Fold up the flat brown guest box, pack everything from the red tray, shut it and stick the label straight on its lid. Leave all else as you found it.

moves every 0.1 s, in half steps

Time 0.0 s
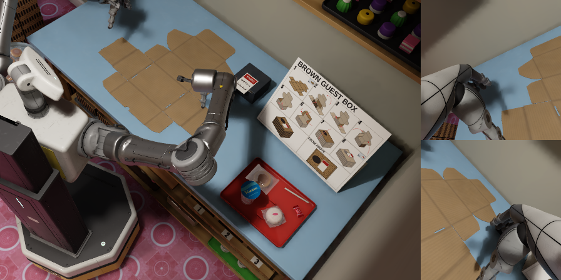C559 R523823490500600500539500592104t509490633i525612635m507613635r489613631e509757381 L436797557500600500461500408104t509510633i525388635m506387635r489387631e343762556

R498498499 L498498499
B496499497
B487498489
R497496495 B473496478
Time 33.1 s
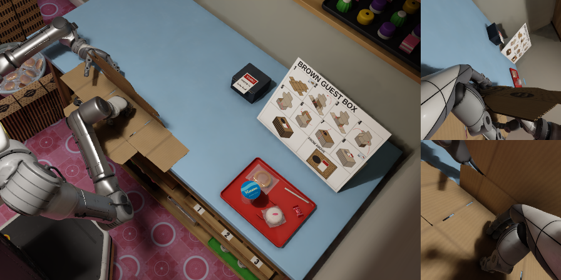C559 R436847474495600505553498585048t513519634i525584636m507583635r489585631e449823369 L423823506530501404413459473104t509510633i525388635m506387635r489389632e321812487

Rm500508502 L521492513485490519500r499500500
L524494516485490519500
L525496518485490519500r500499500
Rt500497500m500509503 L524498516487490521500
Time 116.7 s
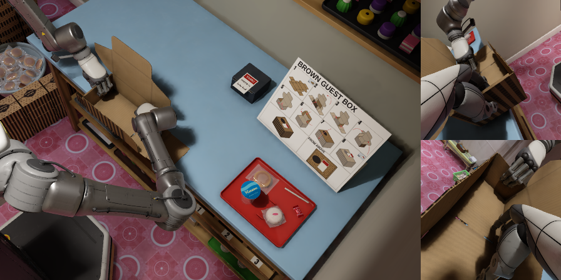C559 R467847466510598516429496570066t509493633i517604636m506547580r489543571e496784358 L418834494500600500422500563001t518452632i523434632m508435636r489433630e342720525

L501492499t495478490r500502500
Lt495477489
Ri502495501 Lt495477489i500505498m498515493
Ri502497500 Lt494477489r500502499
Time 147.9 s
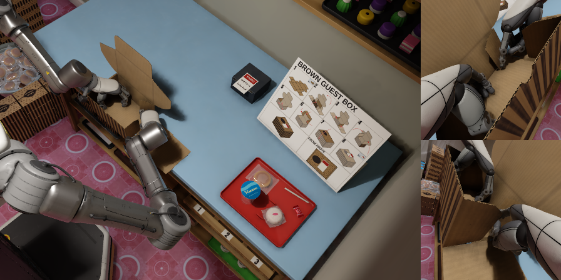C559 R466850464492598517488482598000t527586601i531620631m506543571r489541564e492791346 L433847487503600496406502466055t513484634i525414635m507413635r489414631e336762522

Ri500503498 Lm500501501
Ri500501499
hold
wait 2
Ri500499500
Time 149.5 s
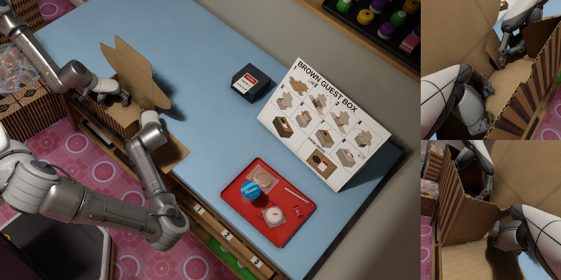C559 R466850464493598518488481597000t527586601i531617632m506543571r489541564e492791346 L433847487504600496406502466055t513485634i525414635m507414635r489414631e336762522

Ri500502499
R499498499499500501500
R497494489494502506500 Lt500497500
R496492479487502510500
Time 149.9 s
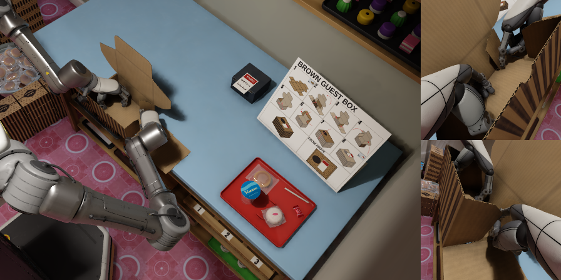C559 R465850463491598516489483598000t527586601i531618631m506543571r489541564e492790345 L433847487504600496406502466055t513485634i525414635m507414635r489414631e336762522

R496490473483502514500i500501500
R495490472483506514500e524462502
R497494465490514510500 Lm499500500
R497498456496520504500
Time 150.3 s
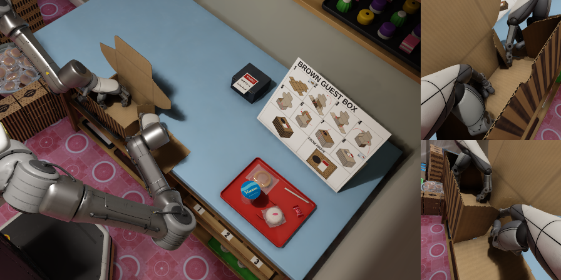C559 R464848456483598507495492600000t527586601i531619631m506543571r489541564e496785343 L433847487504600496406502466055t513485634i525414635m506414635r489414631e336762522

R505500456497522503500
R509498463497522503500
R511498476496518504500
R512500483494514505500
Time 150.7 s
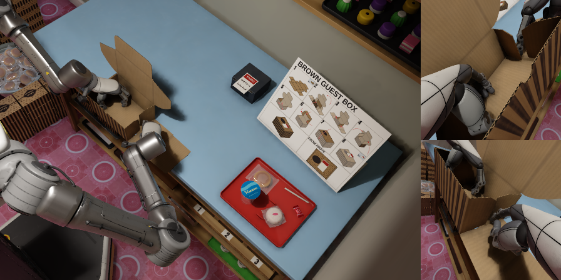C559 R466848448482598508511494599000t527586601i531619631m506543571r489541564e492788334 L433847487503600496406502466055t513484634i525414635m506414635r489414631e336762522

R516498488490508507500 Lm500501500
R516494491488502508500
R510494496491500505500
Lm501500500
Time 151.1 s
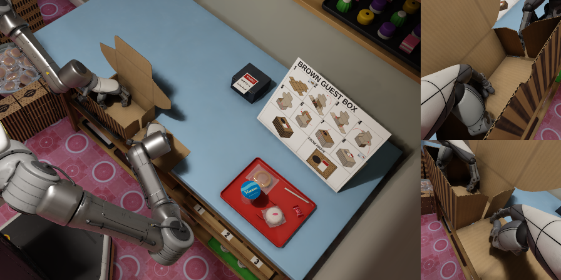C559 R469847446477597502514501599000t527586601i531619631m506543571r489541564e495784334 L433847487503600496406502466055t513485634i525414635m506414635r489414631e336762522

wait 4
R499498501 Lm500501501
hold
hold
hold
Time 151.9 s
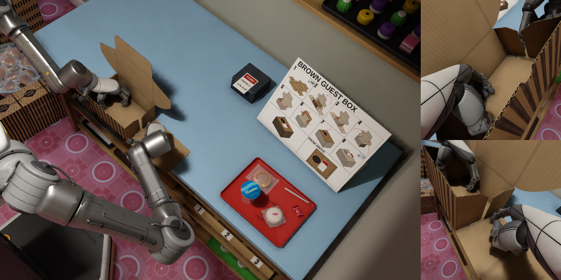C559 R469847446477597502514502599000t527586601i531619631m506543571r489541564e495784335 L433847487503600496406502466055t513485634i525414635m507414635r489414631e336762522

R523494484516498499500
R548490466531498495500
R552490453538498494500
R547492453538500494500
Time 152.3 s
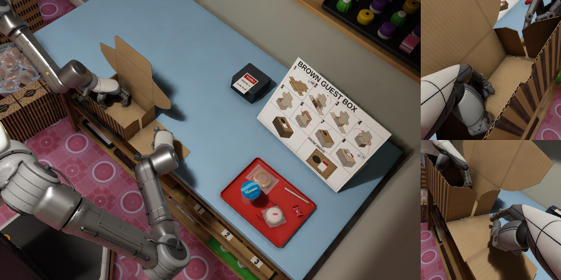C559 R478845440480596522512480597000t527586601i531619631m506543571r489541564e493783322 L433847487503600496406502466055t513485634i525414635m507414635r489414631e336762522

R539494454537502493500
R531496454537504490500
R522500454536506488500
R517504454534508487500 Lm499500501
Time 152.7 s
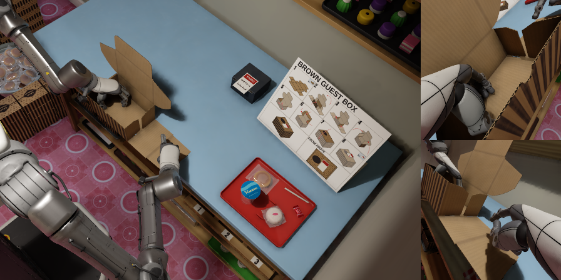C559 R485844432488588546513455589000t527586601i531619631m506543571r489541564e481788304 L433847487504600496406502466055t513485634i525414635m507414635r489414631e336762522

R510508455534510487500
R503510459536510485500
R497514462534512484500
R491520464532516484500
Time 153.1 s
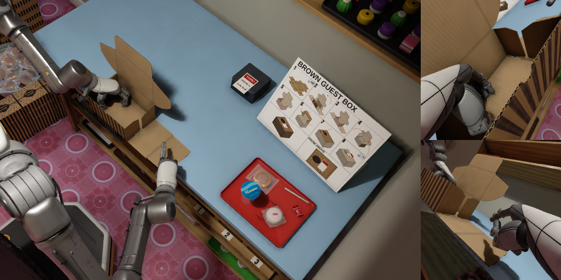C559 R486845424501574567513434574000t527586601i531619631m506543571r489541564e460800294 L433847487504600496406502466055t513485634i525414635m506414636r489414631e336762522

R487524469532518484500 Lm500499500
R482526473532518484500
R478530477530518485500
R475532480530520485500
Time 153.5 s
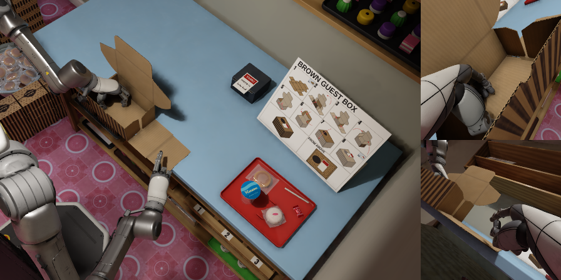C559 R483850419517557580513418555000t527586601i531619631m506543571r489541564e434813294 L433847487503600496406502466054t513484634i525414635m506414635r489414631e336762522

R472534482530520485500
R471534486529520487500
R469536491529522487500
R471538492527522485500
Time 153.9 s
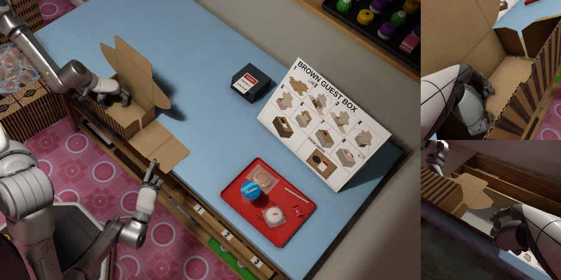C559 R477857416535536586511407534000t527586601i531619631m506543571r489541564e415822302 L433847487503600496406502466054t513484634i525414635m506414635r489414631e336762522

R472540496526522487500
R474542502526524487500
R479548506526524487500 Lt500498500
R483552514526524487500 Lm500500501
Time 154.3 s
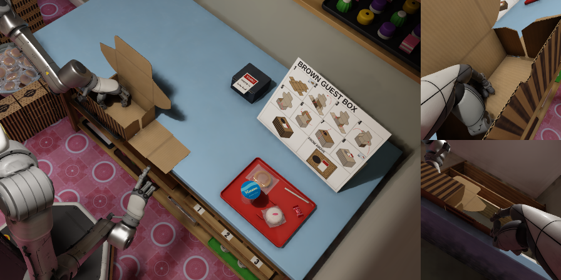C559 R473865416553514584505401514000t527586601i531619631m506543571r489541564e406828317 L433847487503600496406502466054t513484634i525414635m506413635r489414631e336762522

R488558522526524489500
R494560525523522489500
R498538518513514493500
R500514508
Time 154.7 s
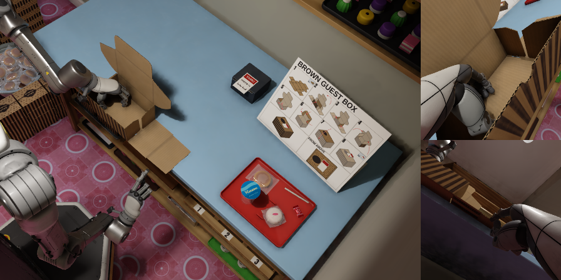C559 R472874419564499577499400500000t527585601i531619631m506543571r489541564e410832340 L433847487504600496406502466055t513485634i525414635m507414635r489414631e336762522

Lt500498500
hold
Ri500499500
Rt498493509i499499501m500499503r500499500
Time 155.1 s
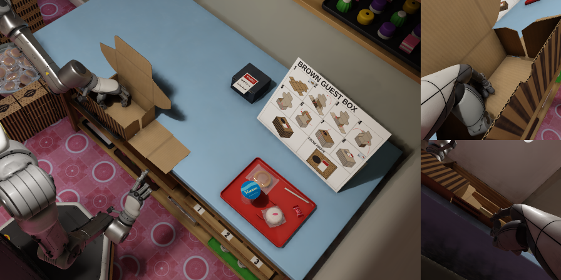C559 R472874420563500577500400500000t527585602i531619631m506543571r489541564e410832341 L433847487504600496406502466055t513484634i525414635m507414635r489414631e336762522

Rt493471526i497497502m500502525r500496514
R500498500t487442534i495494504m500528555r499509548
Rt485418523i495493504m501562559r498550565
Rt489438508i497496502r499568550
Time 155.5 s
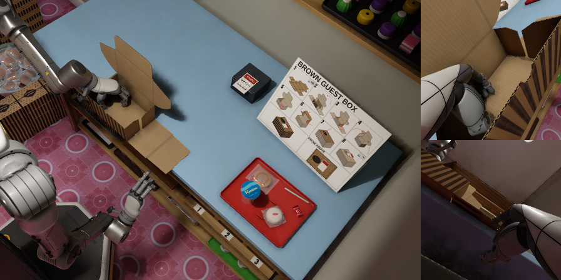C559 R472874420563500577500400501066t512516638i526612635m506584633r488566626e410832341 L433847487504600496406502466055t513484634i525414635m507414635r489414631e336762522

Rt494460496m501536509r500560518
Rm501519500r501529500
Rr501513498 Lt500498501
Rm500507500
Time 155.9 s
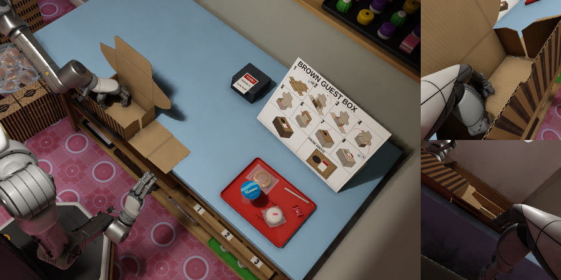C559 R472874420563500577500400501104t509490633i525612635m507612636r489612632e410832340 L433847487504600496406502466054t513484634i525414635m507414635r489414631e336762522

R503498503t500501501i500498501m500499500r500501500
R519486520m500498500
R532470536r500498500 Lt500499500
R526450530497500503500
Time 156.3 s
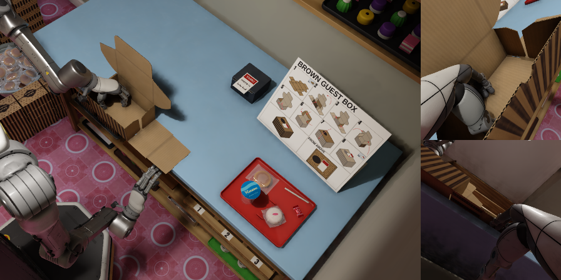C559 R477870425563500577500400501102t509492633i525610636m507611636r489611632e411832342 L433847487503600496406502466054t513484634i525414635m507414635r489414631e336762522

R512434513493498507500
R499424499486494511500e460486408 Lm500499500
R492420494480490514500e473478390
R485420495478486515500e485474393 Lt500499500
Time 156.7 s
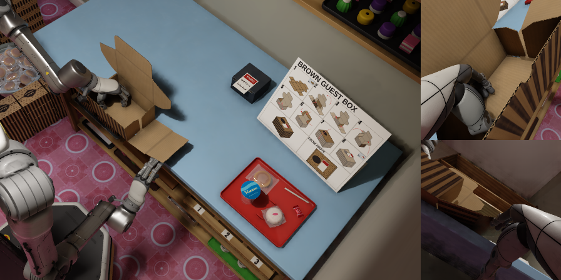C559 R477855426559515580508401513102t509492633i525610636m507610636r489611632e404829324 L433847487503600496406502466054t513484634i525414635m507413635r489414631e336762522

R480420499478484515500e485474412
R477424505481478512500e495476431
R479430509483472511500e516480444
R483436514484470509500i500501500
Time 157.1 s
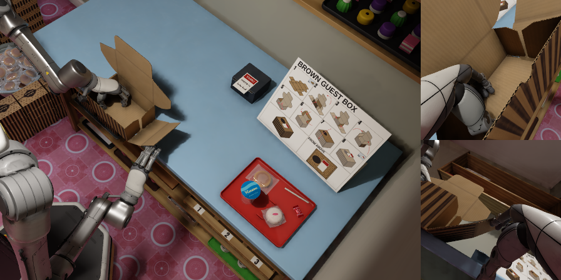C559 R472840428542533585514405529102t509492633i525610636m507610636r489611632e403825309 L433847487503600496406502466054t513484634i525414635m507413635r489414631e336762522

R484440518484468507500i500502500
R484448521487466504500
R485456522489466503500
R487460527489466503500
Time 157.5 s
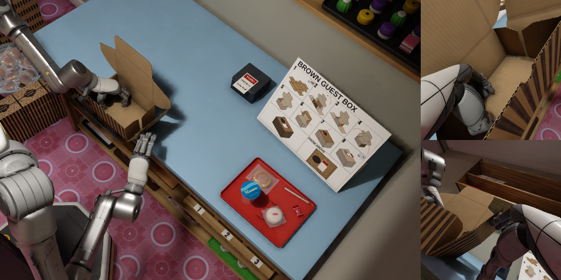C559 R468830433520543588509410542102t509492633i525611635m507610636r489611632e420820300 L433847487503600496406502466054t513484634i525414635m507414635r489414631e336762522

R487464527489466503500
R488466528489466503500i500501500
R486468529489466503500
R483476535489466500500
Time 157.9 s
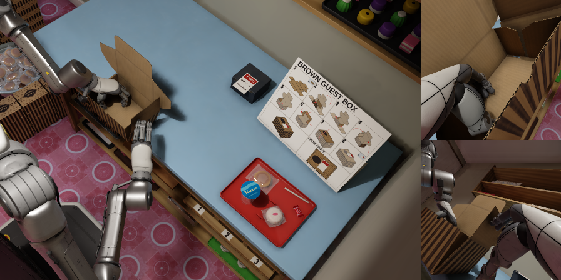C559 R464824439498550586499414550103t509492633i525612635m507610636r489611632e445813299 L433847487503600496406502466055t513484634i525414635m507414635r489414631e336762522

R485484539490464498500
R485486542493464498500 Lt500499500m499500501
R485486542493464498500
R485488542493464498500i500499500 Lt500499500
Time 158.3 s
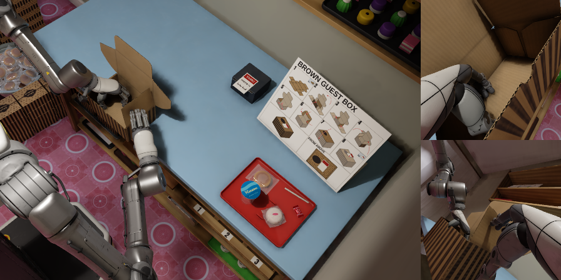C559 R460822448477555580484417553103t509492633i525611635m507610636r489611632e472801308 L433847487503600496406502466055t513485634i525414635m506414635r489414631e336762522

R486488541493466498500 Lt500499500
R491492525494478500500 Lm500499501
hold
hold
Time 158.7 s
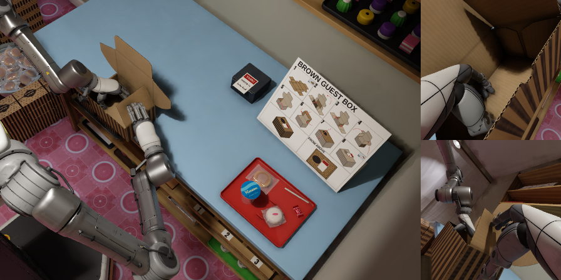C559 R458821452468558575477418553102t509492633i524610635m507610636r489611632e486791318 L433847487504600496406502466055t513485634i525414635m506415635r489414631e336762522

R497498500 Lt500498500m500498501
hold
R497500508499496499500t500501501i501496501m500497500r500497500
R492500521497488497500t500502500i500494500m500496499r500496500
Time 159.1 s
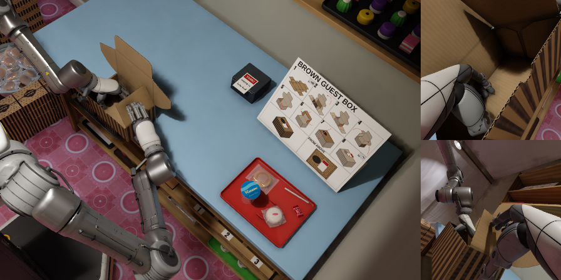C559 R458821453466558574476418553099t509493634i525609636m507609635r489609632e487790319 L433847487504600496406502466055t513485634i525414635m506414635r489414631e336762522

R492502529494482497500t500502500m500495500r500496500
R491506531494480497500i500496500m500495500r500496500
R492508529493478496500i500495500m500494500r500496500
R491510528489478494500i500495500m500495500r500496500
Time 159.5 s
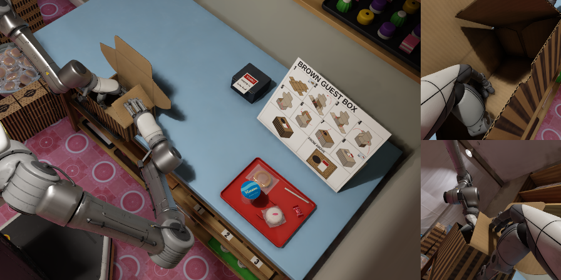C559 R456822459457562566466421551090t510495634i525602635m507602635r489604632e495783332 L433847487504600496406502466055t513485634i525414635m506414635r489414631e336762522

R492512527483480488500t499495499i500495500m500495500r500496500
R492516527479480484500t499495499i500495500m500495500r500496500 Lm500498501
R494516522476482481500i500495500m500495500r500496500 Lt500498501
R494514517474486478500i500495500m500495500r500496500
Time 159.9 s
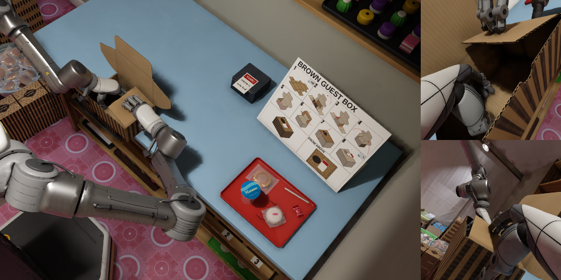C559 R454827463457576549450434556089t509490633i525596635m507596635r489599631e503772347 L433847487504600496406502466055t513485634i525414635m506414635r489414631e336762522

R495512513472488477500i500495500m500495500r500495500
R497512508472490477500i500495500m500495500r500495500
R498512507475490477500i500495500m500501500r500495500
R497512506478492477500i500495500r500495500
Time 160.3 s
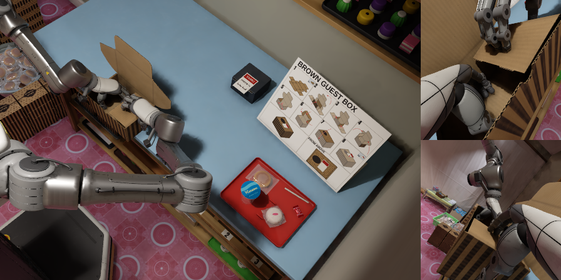C559 R454830464468589531436455562085t509490633i525590635m507593635r489593631e507756361 L433847487503600496406502466054t513484634i525414635m506414636r489414631e336762522

R498512504479494478500t500502501i500499500m499500500r500495500 Lm500498500
R499512501479496478500t500511502i500497500m500496500r500494500 Lt500499500
R499512501482496481500t500511502m500496500
R499512501485498484500t500508501
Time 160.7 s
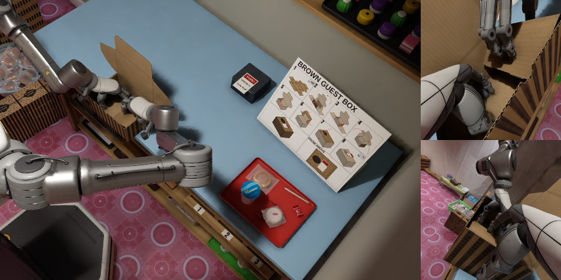C559 R455834464481596518429474566073t510500635i525587635m507590635r489586631e507744372 L433847487503600496406501466054t513484634i525414635m506413635r489414631e336762522

R499512501486498485500t499504500i500497500m500498500r500498500
R499514499488498487500t499502500m500498500r500498500
R503512500489500488500t499502500i500497500m500497500r500498500
R507508502489500488500t499502500r500498500 Lt500499499
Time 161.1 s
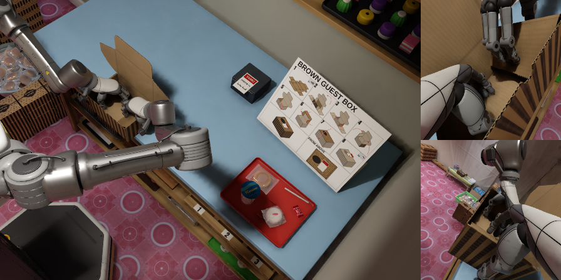C559 R456836464489599510427486567068t511503635i525585635m507588635r489584632e506737381 L433847487503600496406501466054t513484634i525414635m506413635r489414631e336762522

R510504502490500490500t499502500i500498500m500498500r500498500
R507502499493500493500t499502500i499498500
R506500497494500494500t499502500i499497500m500499500r500498500 Lt500499500
R504500496496500496500t499501500m500499500 Lm500499501
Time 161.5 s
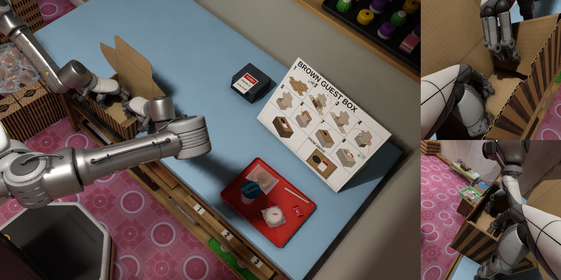C559 R457837464494600505426493567064t511505635i524584635m506586635r489582632e504732386 L433847487504600496406502466055t513484633i525414635m507413635r489414631e336762522

R504500496497500494500t499501500m500499500 Lt500499501
R503500494497500494500t499501500m500499500
R503498494496500496500t499501500
R503498494496500496500t499501500i500497500m500499500 Lm500499501
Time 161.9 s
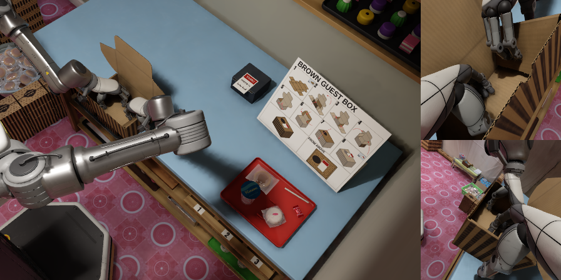C559 R458837463498600502426497568063t511505635i524584635m506585635r489582632e503729388 L433847487503600496406502466054t513484634i525414635m507413635r489414631e336762522

R503498494497500497500t499501500r500499500
R503496494497500497500t499501500
R504496496t499501499
R503496497499500499500t499501499r500499500 Lm500499501
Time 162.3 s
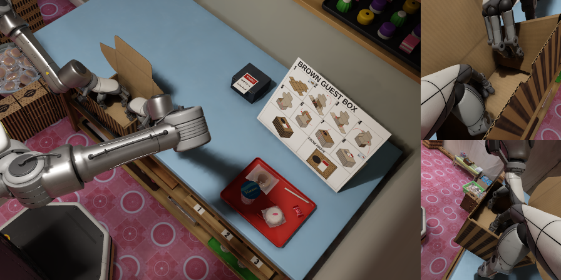C559 R459837462500600501426499568061t511506635i524583636m506585635r489581632e503726389 L433847487504600496406502466054t513484634i525414635m507414635r489414631e336762522

R503496497499500499500t499501499m500499499
R503496497t499502500i500496500m500497500r500497500 Lt500500501
Rt499503500i500495499m500497500r500496500
R500496497t500503499i500494499m500497500r500495500 Lm500499501
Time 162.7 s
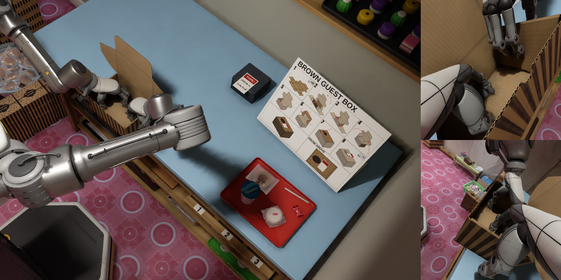C559 R460836462500600500426500568056t512509635i525580635m506582635r489579632e502725389 L433847487503600496406502466054t513484634i525414635m507414636r489414631e336762522

R499494499t500503499i500495499m500497500
R500494500t500503500i500495500m500496500r500496500
R500494500t500505500i500493500m500494500r500498499
R501492499t500505500i500493500m500495500r500498499
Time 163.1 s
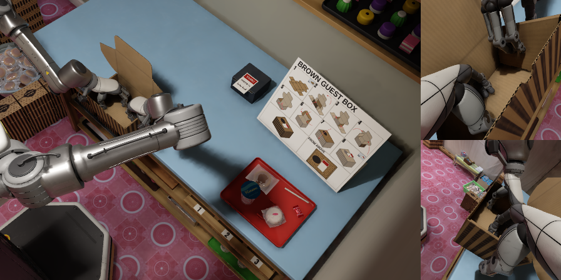C559 R460835462500600500426500568046t512513634i525576635m506577635r489575631e502724389 L433847487503600496406502466054t513484635i525414635m507414636r489414631e336762522

Rt500506499i500492499m500495500r500498499
R499496499t500506499i500492499m500494500r499500500 Lt500500499
R499496499t500506500i499492499m500494500
Rt500507500i499492499m500494500r500500501
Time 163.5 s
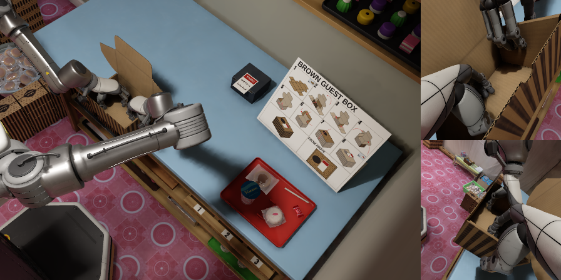C559 R460834462500600500426500568033t514520634i525569635m506570635r488575631e502723389 L433847487504600496406502466055t513485634i525414635m507414635r489414631e336762522

R499496499t500508499i499491498m500494499r500499500
Rt500509499i499490499m500494499
Rt500508498i499490498m500494498r500498499
Rt500508499i499489498m500493499 Lt500500501
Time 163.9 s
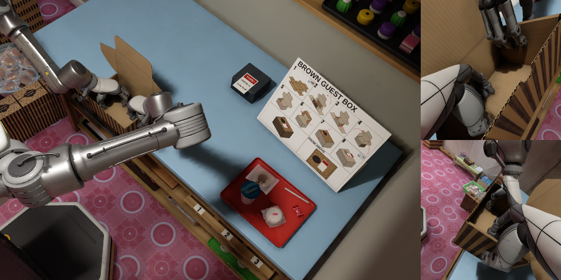C559 R459834462500600500426500568018t515530632i524564635m506565635r488573631e502723389 L433847487504600496406503466055t513485633i525414635m507414635r489414631e336762522

R503500497t500508499i499488497m500493499
Rt500507499i499489497m500493499
R503500497t500508498i499487496m500492498
R503498497t500508498i498486496m499492498 Lm500499500
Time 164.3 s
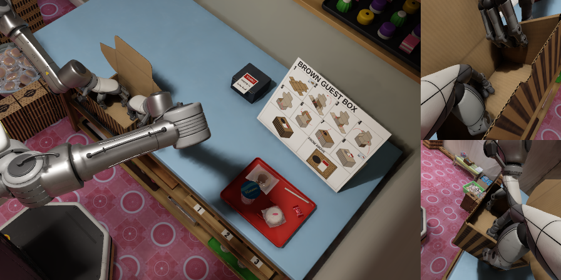C559 R459833462500600500426500568010t516535632i525561636m507562636r489573631e502723389 L433847487504600496406502466054t513484634i525414635m507414636r489414631e336762522

R504496496499500499500t500509497i498486495m499492497r500499500
Rt500511497i497486495
Rt500512496i497485494m500492496
Rt500513496r500499500 Lt500502500
Rt500514495i497484493m500491496
Rt501515495i497483493r500498500
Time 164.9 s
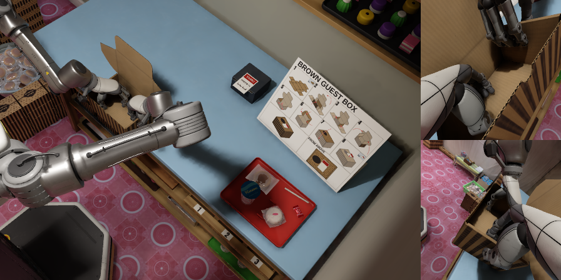C559 R459833462500600500426500568009t516535632i525561636m507561636r489571630e502722389 L433847487504600496406502466054t513484634i525414635m507413635r489414631e336762522

Rt501516494
Rt501517494i498482493m499490496r500498500
Rt501517493i498482492m499490495r500498500 Lt500503500m499501500
R503496497t501518493i497481492m499489495r500498500 Lt500503501m499501501
